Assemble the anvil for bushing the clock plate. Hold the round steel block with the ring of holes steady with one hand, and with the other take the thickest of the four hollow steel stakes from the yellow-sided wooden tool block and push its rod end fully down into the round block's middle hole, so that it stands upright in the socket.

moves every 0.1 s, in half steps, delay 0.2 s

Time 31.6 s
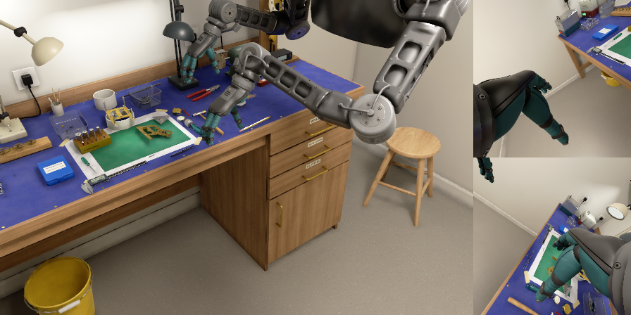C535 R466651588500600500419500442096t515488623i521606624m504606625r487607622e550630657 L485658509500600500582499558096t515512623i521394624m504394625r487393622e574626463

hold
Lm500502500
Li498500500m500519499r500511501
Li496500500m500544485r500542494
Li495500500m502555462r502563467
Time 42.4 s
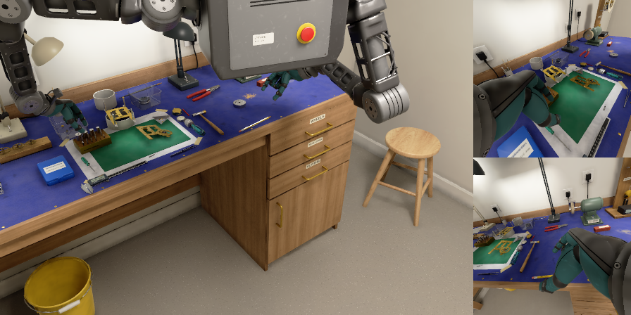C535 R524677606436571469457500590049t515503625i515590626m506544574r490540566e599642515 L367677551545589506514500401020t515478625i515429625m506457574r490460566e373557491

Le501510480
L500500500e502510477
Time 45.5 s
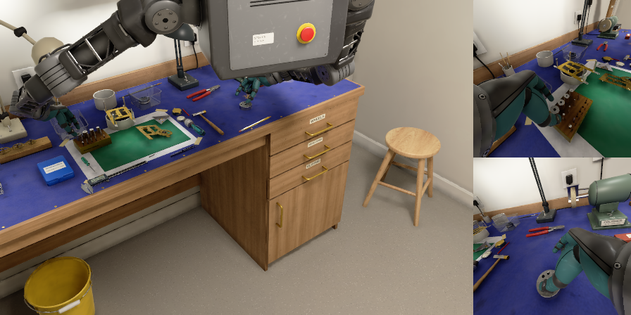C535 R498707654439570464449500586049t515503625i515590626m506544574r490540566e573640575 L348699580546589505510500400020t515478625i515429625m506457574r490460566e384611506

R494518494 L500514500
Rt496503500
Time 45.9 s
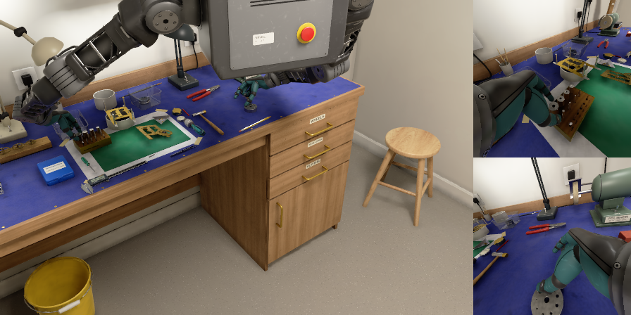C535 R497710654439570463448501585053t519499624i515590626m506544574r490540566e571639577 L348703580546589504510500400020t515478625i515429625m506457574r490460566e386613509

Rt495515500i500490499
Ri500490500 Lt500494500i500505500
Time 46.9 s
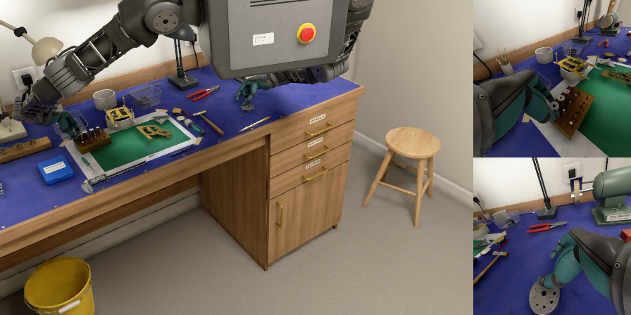C535 R496710653440570462448501585018t522519624i517560622m506544572r490540564e571639577 L348703580546589504510500400006t515468624i516438625m506457573r490460565e386613509

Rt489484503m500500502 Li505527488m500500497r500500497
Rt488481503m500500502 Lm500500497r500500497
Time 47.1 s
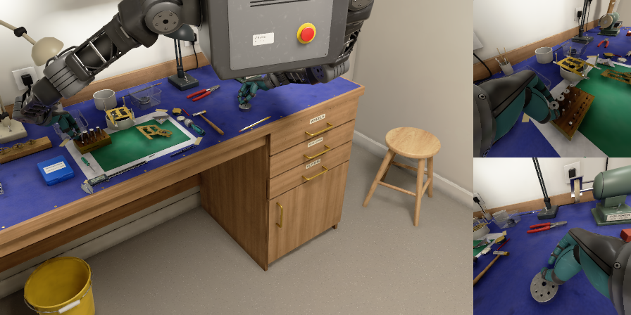C535 R496710653439570462448501585002t523531621i518552619m506544570r490540562e570639577 L348703580546589504510500400005t515467624i515438625m506456571r490460563e386613509

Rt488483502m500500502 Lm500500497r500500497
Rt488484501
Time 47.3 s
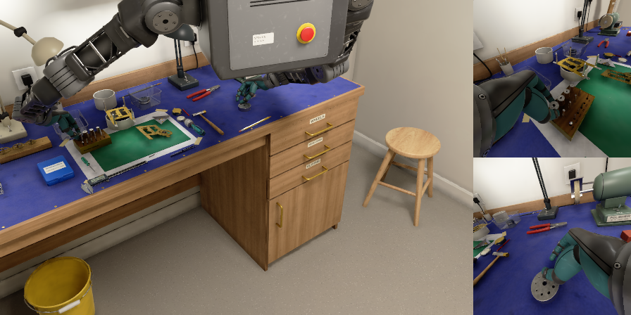C535 R496710654439570463448500586019t520525623i515574625m506544572r490540566e570639577 L348703580546589504510500400005t515467624i516438625m506456569r490460561e386613509

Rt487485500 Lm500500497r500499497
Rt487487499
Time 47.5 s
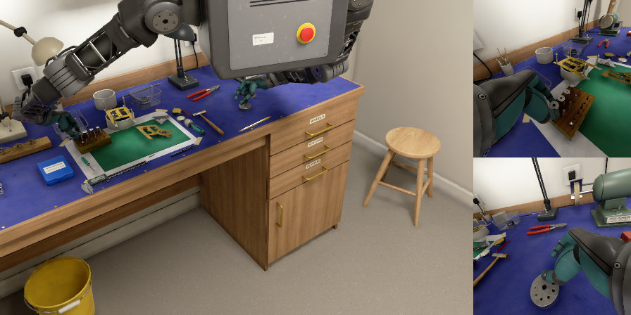C535 R496709654439570463448500586025t519520625i515576625m506543573r490540566e570639577 L348703580546589504510500400005t515467624i517438625m506456567r490460559e386613509

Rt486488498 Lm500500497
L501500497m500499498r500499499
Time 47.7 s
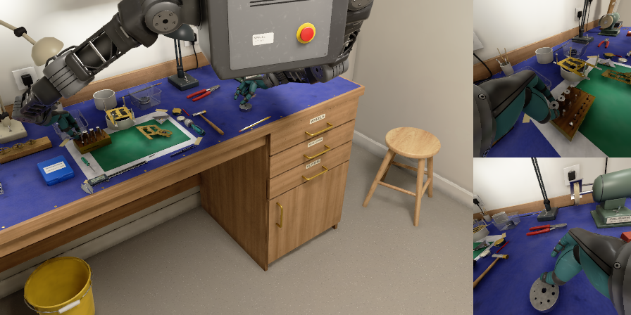C535 R495709654439570463448500586028t518517625i515576625m506543574r490540566e570639577 L348703580546589504510500400005t515467624i517438625m506456566r490459558e386613509

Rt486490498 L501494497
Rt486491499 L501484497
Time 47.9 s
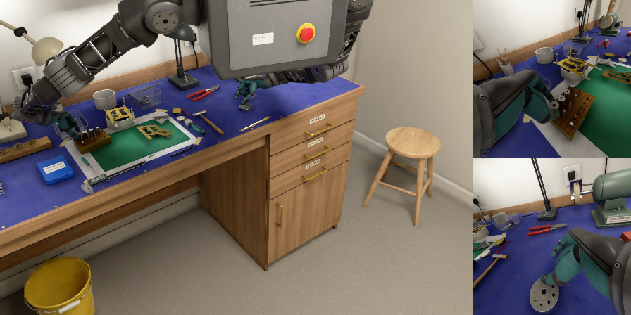C535 R495709654439570463448500586030t518515625i515576625m506543574r490540566e570639577 L348703580546589504510500400005t515467624i517438625m506456564r490459557e386613509

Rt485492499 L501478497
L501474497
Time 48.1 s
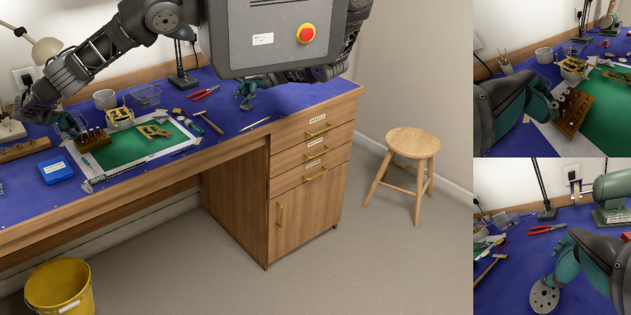C535 R495709654439570463448500586031t517514624i515576625m506543574r490540566e570639577 L348702580545589504510500400005t515467624i517438625m506455563r490458556e385612508

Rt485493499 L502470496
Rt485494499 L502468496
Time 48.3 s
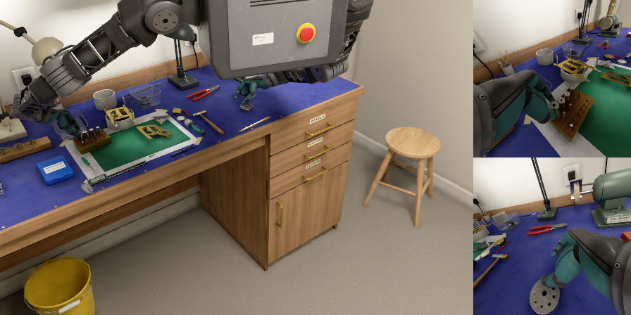C535 R495709654439570463449500586031t517514624i515576625m506543574r490540566e570639577 L348699580545589504510500400005t515467624i517438625m506455563r490458556e384610505

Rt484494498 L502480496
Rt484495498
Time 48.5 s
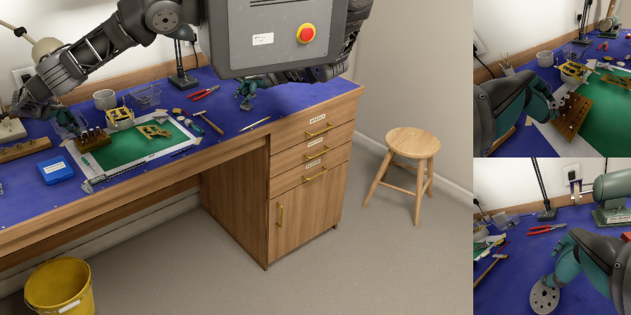C535 R495709654439570463449500586031t517514625i515576625m506543574r490540566e570639577 L348696580545589504510500400005t515467624i517438625m506455563r490458556e382608502

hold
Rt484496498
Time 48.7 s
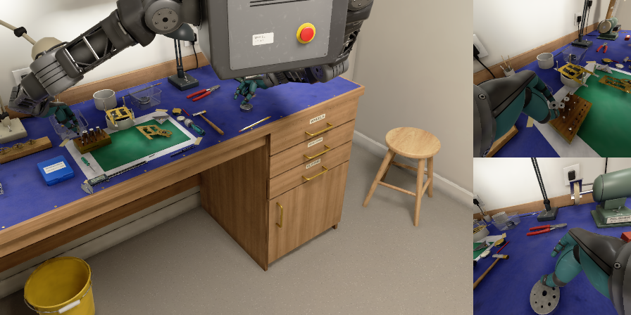C535 R495709654439570463448501586031t516514625i515576625m506543574r490540566e570639577 L348694580545589504510500400005t515467624i517438625m506455563r490458556e382607501

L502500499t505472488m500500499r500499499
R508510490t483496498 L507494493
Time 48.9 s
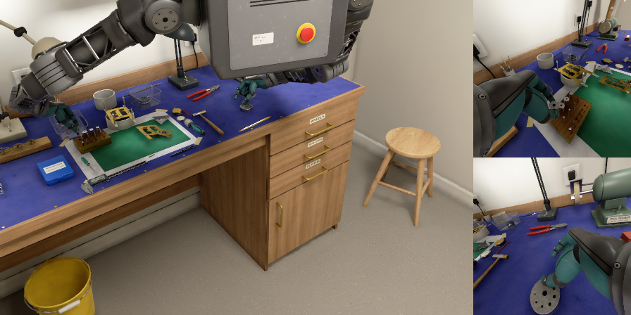C535 R495709654439570463448501586030t516515624i515576625m506543574r490540566e570639577 L348694580545589505510500400005t515467624i517438625m506455563r490458556e382607501

R506502491t483497499 L520482482
R507492493t483483497i500513500 L545474473501498502500
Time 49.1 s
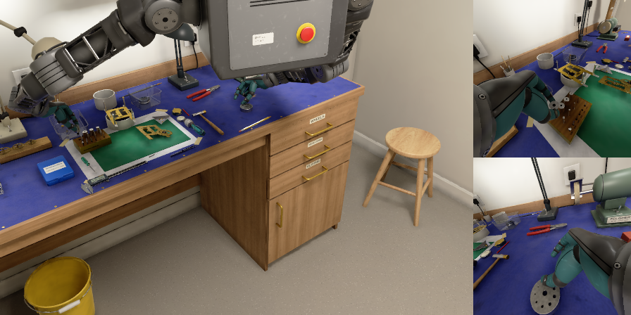C535 R495709654439570463448501586030t515515624i515576625m506543574r490540566e570639577 L348694580546589505510500400005t516467624i517438625m506455563r490457556e382607500

R508482497t486479497i500514500 L573476473506492501500
R509476496t490479496 L601486479509484499500
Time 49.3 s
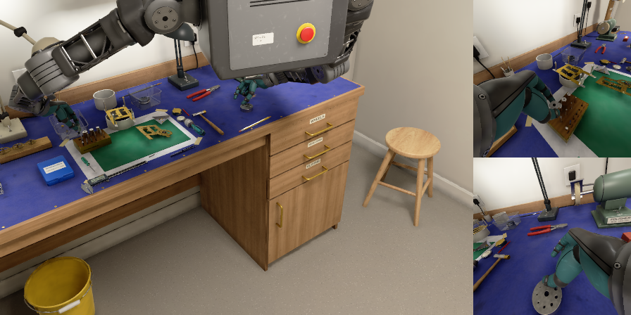C535 R495708653439570463448501586033t510513624i515580626m506543574r490540566e571640576 L351691578545589505510500401005t516467624i517438625m506455562r490457555e380603494

R511474491t497486497 L618498487512478497500
R515480486t508499501e537506483 L625504497512476497500
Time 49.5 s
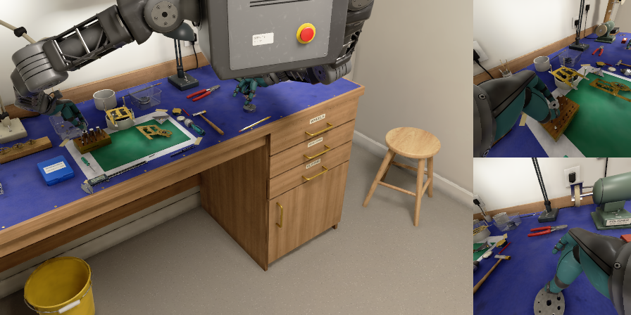C535 R496705653439570463448501586054t501497622i515589626m506543574r490540566e573640575 L361689575544589510516503401005t517467624i517438625m506455562r490457555e378595485

R521490481t513508503 L626512503509476496500
R527498480t512510503 L625512511508478497500
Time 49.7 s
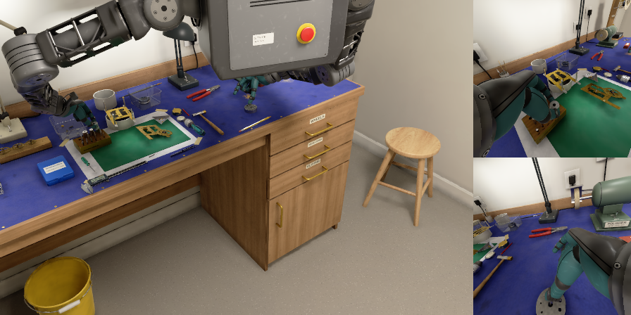C535 R497703652439571463448500586059t503493621i515590625m506543574r490540566e576641573 L373689575544588517524507403005t517467624i517438625m506455562r490457555e378590480

R526500478 L620510519508482497500
R528502477 L615508530506486498500
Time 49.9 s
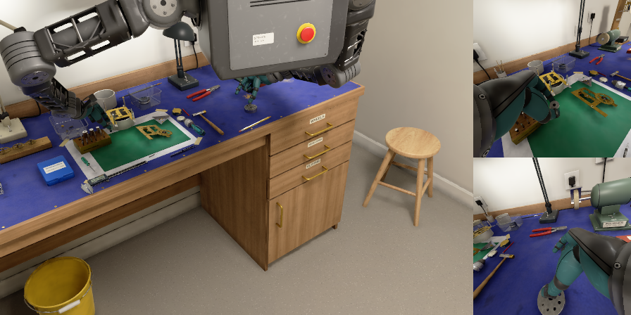C535 R500703650439571463448500586052t512500624i515590625m506543574r490540566e580642571 L385691576543587523532509406005t517467624i517438625m506455562r490457555e379591477

R527504475 L612508539504488499500
R521508481 L608506548503490498500
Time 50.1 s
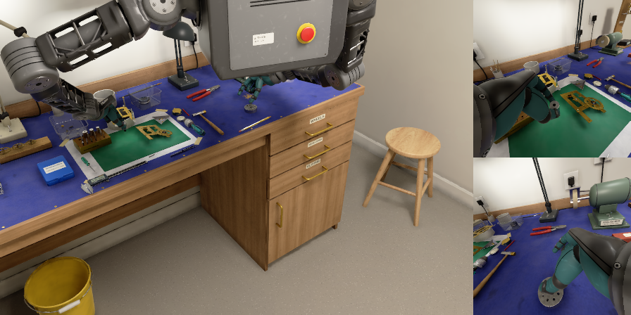C535 R503703647439571463448500586049t514503624i515590625m506543574r490540566e583643568 L397692579542587527537511408005t517467624i517438625m506455562r490457555e381595475

R508518487 L607506554502492499500
R497522495 L605506558501494497500t502473489
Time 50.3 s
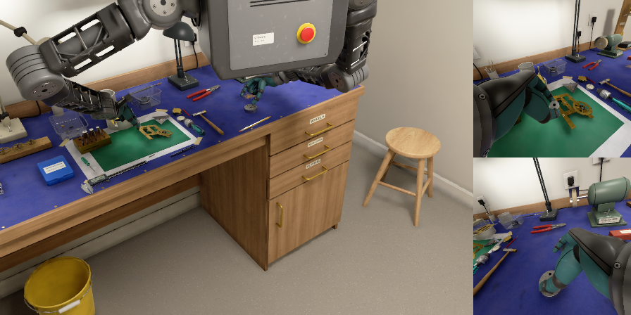C535 R505704645439571463448500586049t514503624i515590625m506543574r490540566e585643566 L408692584541586529541512409005t517467624i517438625m506455562r490457555e382600477

R492522496 L605506558499494498500
R494518499 L604508556499494498500
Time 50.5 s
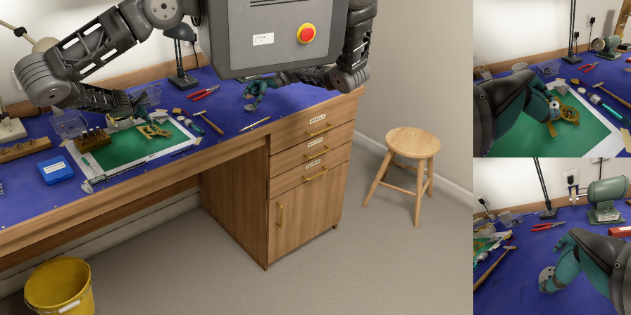C535 R505706644439570463448500586049t514503624i515590625m506543574r490540566e584643566 L419693590541586531543512410005t517467624i517438625m506455562r490457555e384606481

R494516499 L605506558500494500500e541574547
R494516499 L605506558499494498500
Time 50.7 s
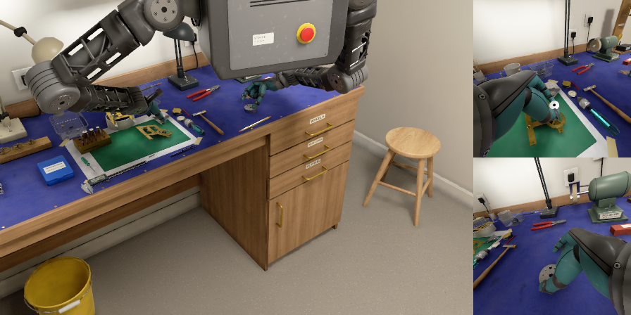C535 R504708644439570463448500586049t514503624i515590625m506543574r490540566e583643566 L429693595541586531545511411005t516467624i517438625m506455562r490457555e387613485

R493516497 L604504561497494499500
R495516496t499512500i500490500 L603506559497494499500
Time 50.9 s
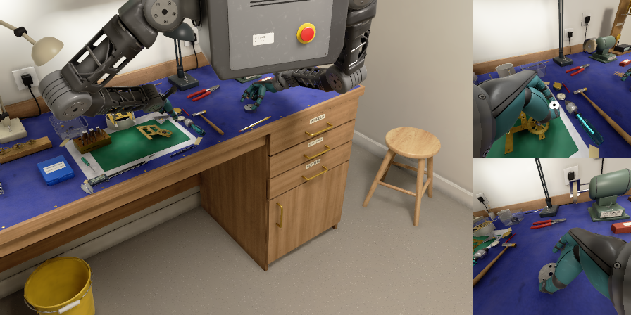C535 R504709644439570463448500586050t516502624i515590625m506543574r490540566e582643566 L440694601540586532546510412005t516467624i517438625m506455562r490457555e392620490

Rt497510500i500488500 L602504560496494501500e566564564
Rt497501500i500489500 L601502563494494499500e569556572
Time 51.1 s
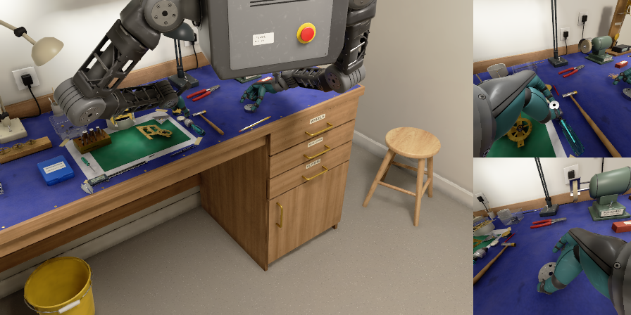C535 R503710644439570463448501585049t518501624i515588626m506543574r490540566e581643567 L451695607540586531548509413005t516467624i517438625m506455562r490457555e399628496

Rt499503500i500499500r500500499 L600498568493494500500e575550578
Rt500514500i501491499m500500497r500500497 L602500567493494500500e582544578
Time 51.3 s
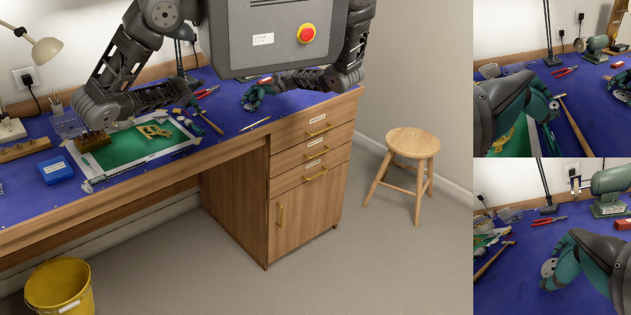C535 R503711644439570463448500586039t516507624i515579625m506543574r490540566e581643567 L461695614540587530550507414005t516467624i517438625m506455562r490457555e405634503

Rt502532496i503476495 L599500567490494499500e587534581
Rt502533494i503473493m500500497r500500497 L591500565489494498500e583524579
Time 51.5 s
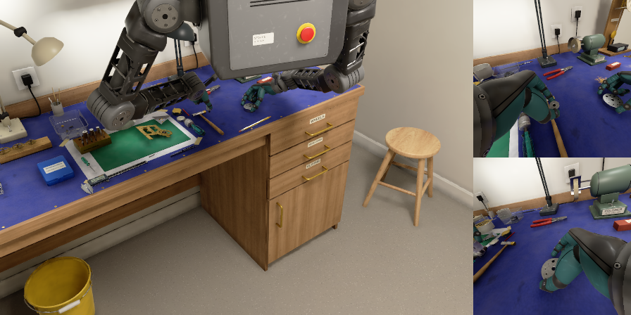C535 R503711644439570463448500586036t516509624i515578625m506544573r490540565e581644567 L471695620539588529552505414005t516467624i517438625m506455562r490457555e414639511

Rt499501500i499504501m500500503r500500502 L577500559488496496500e573512574
Ri499505501r500500503 L567502554487496494500e563502571
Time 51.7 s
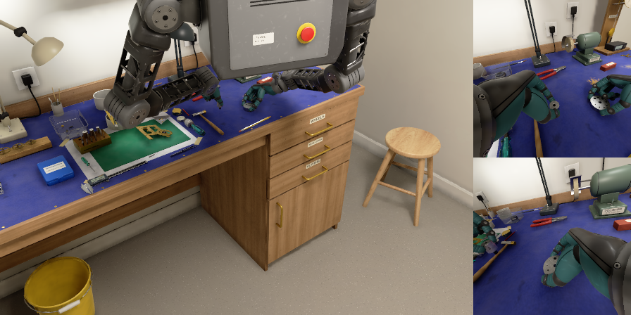C535 R503711644439570463448500586026t516517624i516573625m506544571r490540563e581643567 L481695627539588526553501415005t516467624i517438625m506455562r490457555e422641519

Ri499505500 L560504554482498490500
L553508551480498487500
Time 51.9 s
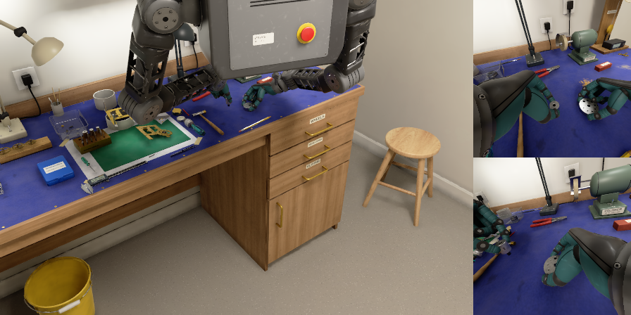C535 R503711644439570463448500586028t515516625i515576626m506543574r490540565e581643567 L488695632541589522554496416005t516467624i517438625m506455562r490457555e429642526

Ri500500499 L542508546480500487500
Ri500499500 L531508537485500491500
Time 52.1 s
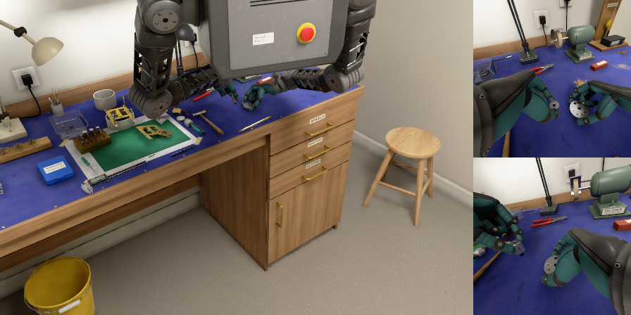C535 R503711644439570463448500586030t515516625i515578625m506543575r490540566e581643567 L494696637544588516554488417005t516467624i517438625m506455562r490457555e434641533

L522508526491500494500
L514514515495500496500
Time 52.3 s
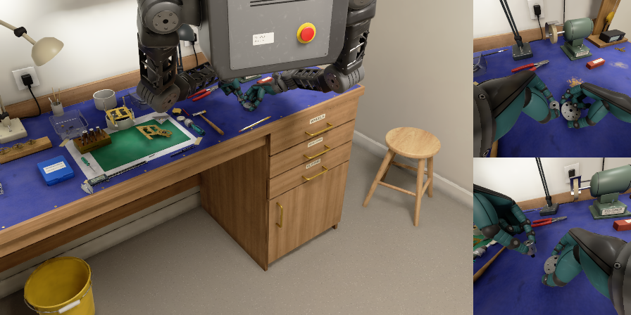C535 R503711644439570463448500586029t515516625i515578625m506544575r490540566e581643567 L498697641548587510553481418005t516467624i517438625m506455562r490457555e439639538

Ri500499500 L508518509
L506516506
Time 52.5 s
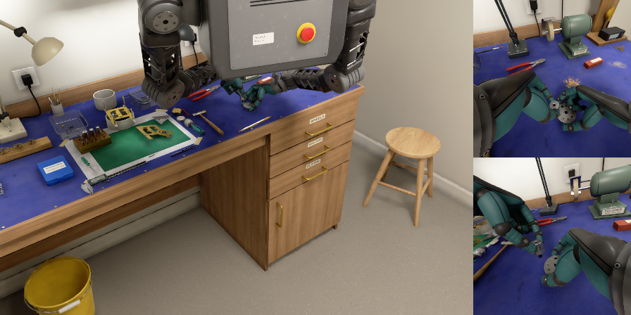C535 R503711644439570463448500586029t515516625i515577625m506544575r490540566e581643567 L500698642549587509553478418005t516467624i517438625m506455562r490457555e441638540

L504510502
hold
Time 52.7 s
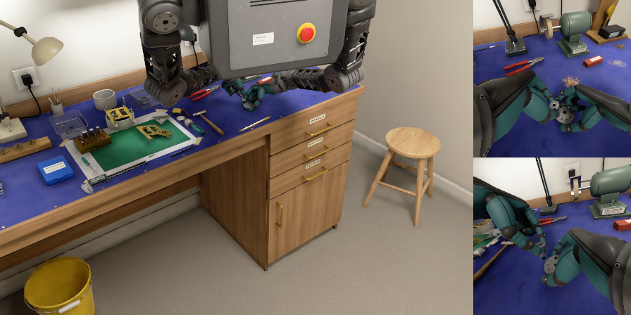C535 R503711644439570463448500586029t515516625i515577625m506544575r490540566e581643567 L500700643549587508553478418005t516467624i517438625m506455562r490457555e442638541

L500500500
hold
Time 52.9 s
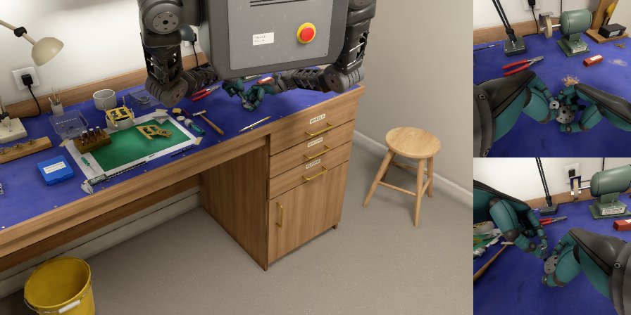C535 R503711644439570463448500586029t515516625i515577625m506544575r490540566e581643567 L501700643549587508553478418005t516467624i517438625m506455562r490457555e442638541

Rt500496499i500505500
Rt500493499i500507500
Rt500493500
Rt500496500
